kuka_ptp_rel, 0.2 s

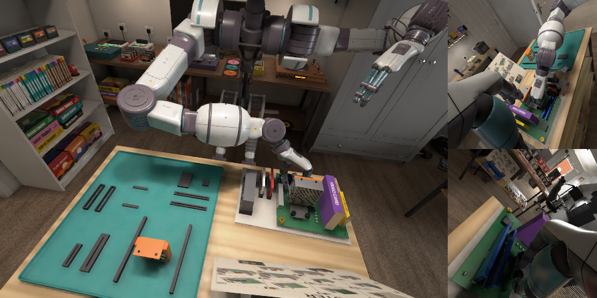R joints 95 17 -98 116 36 -51 22, 514 245 62, 32 5 -95, 8 99 8, 8, tips 22 38 153, 23 79 155, 9 54 90. L joints 121 119 -71 139 118 -74 -17, 331 429 385, 0 0 -100, -77 64 0, 119, tips 21 12 152, 34 -127 155, 9 -129 155. Torso joints 481. Base. Camera 1056 16 694, -74 -7 -67, -15 99 7

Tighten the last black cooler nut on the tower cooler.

R: PTP_REL {A1 3.01, A2 0.59, A3 -2.39, A4 -1.62, A5 7.63, A6 7.59, A7 -9.21}
R: GRIP(8.1)
R: SET_thumb({thumb_x -0.9, thumb_y -0.1, thumb_z 1.0})
R: SET_middle({middle_x 0.8, middle_y 0.4, middle_z 1.7})
L: PTP_REL {A1 -0.01, A2 -0.05, A3 0.02, A4 -0.01, A5 -0.02, A6 0.00, A7 0.05}
